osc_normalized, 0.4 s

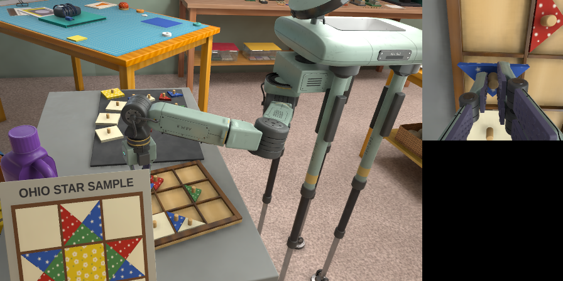R 754 217 84, 0 0 -100, -97 -23 0, 10. Base. Camera 798 1024 750, -25 -81 -53, -96 25 7

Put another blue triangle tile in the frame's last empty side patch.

[0.007, 0.003, -0.059, 0.001, 0.000, -0.022, 0.99, 0.000, 0.000, 0.000]
